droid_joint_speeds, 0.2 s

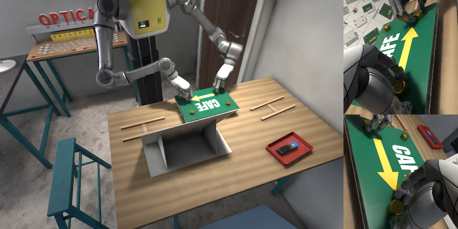R joints 34 27 -62 115 17 -74 45, 534 9 78, 0 0 -100, 82 57 0, 27, tips 15 29 134, 26 73 135, 7 73 135, -11 43 71. L joints 17 41 -20 112 64 -74 -29, 564 246 81, 1 0 -100, -42 91 0, 38, tips 15 -29 134, 27 -82 136, 4 -84 138, -11 -44 71. Torso joints 829. Base. Camera 1281 -439 819, -63 30 -71, 47 88 -4

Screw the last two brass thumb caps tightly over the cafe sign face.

[0.08, 0.09, -0.01, -0.04, 0.25, 0.21, -0.24, 0.74, 0.000, 0.000, 0.000, 0.000, 0.000, 0.000, 0.000, 0.000, 0.000, 0.000, 0.000, 0.000, 0.16, -0.19, -0.12, -0.17, -0.29, 0.04, 0.30, 0.79, 0.000, 0.000, 0.000, -0.002, 0.024, -0.006, -0.003, 0.015, -0.006, 0.000, 0.000, 0.000, 0.000, -0.003, 0.000, 0.01]
